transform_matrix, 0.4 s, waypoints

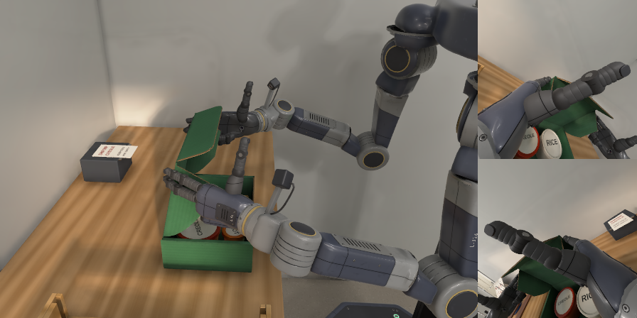R 534 -62 216, 18 98 -7, 98 -17 11, 96, tips 123 11 37, 27 137 105, 6 138 115, -11 32 68, -20 34 62. L 534 121 216, 19 -98 -7, -98 -18 -11, 96, tips 123 -11 37, 27 -137 105, 5 -138 115, -9 -33 66, -20 -34 62. Base. Camera 458 761 608, 4 -87 -48, -100 -5 2
right matrix: -0.097 0.978 0.182 0.534 0.089 -0.174 0.981 -0.062 0.991 0.111 -0.070 0.216; gripper: 0.096; thumb: 0.123 0.011 0.037; index: 0.027 0.137 0.105; middle: 0.006 0.138 0.115; ring: -0.011 0.032 0.068; little: -0.020 0.034 0.062
left matrix: -0.098 -0.977 0.187 0.534 -0.087 -0.179 -0.980 0.121 0.991 -0.113 -0.067 0.216; gripper: 0.096; thumb: 0.123 -0.011 0.037; index: 0.027 -0.137 0.105; middle: 0.005 -0.138 0.115; ring: -0.009 -0.033 0.066; little: -0.020 -0.034 0.062
base: 0.000 0.000 0.000

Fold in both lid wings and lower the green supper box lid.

right matrix: -0.175 0.974 0.147 0.503 0.086 -0.134 0.987 -0.053 0.981 0.185 -0.060 0.188; thumb: 0.124 0.011 0.038; index: 0.027 0.134 0.107; middle: -0.001 0.125 0.122; ring: -0.007 0.034 0.067; little: -0.019 0.034 0.062
left matrix: -0.180 -0.973 0.148 0.504 -0.086 -0.134 -0.987 0.114 0.980 -0.190 -0.059 0.188; thumb: 0.124 -0.011 0.037; index: 0.026 -0.134 0.108; middle: -0.001 -0.125 0.122; ring: -0.010 -0.033 0.068; little: -0.019 -0.033 0.062
